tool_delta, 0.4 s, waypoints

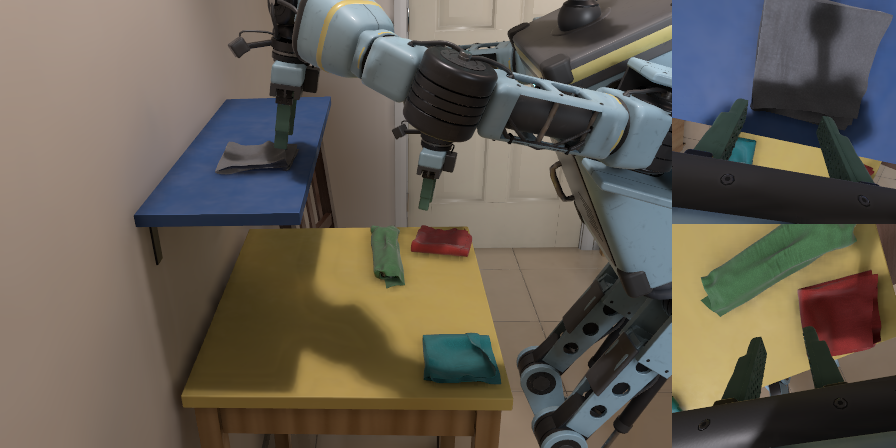R 166 573 1278, -15 99 0, 29 4 96, 37. L -100 332 1028, -18 98 -2, 6 3 100, 68. Base. Camera 715, -2 44 90, 100 5 0

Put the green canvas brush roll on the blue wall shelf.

R500500500 L410487496502501499492 B500500500
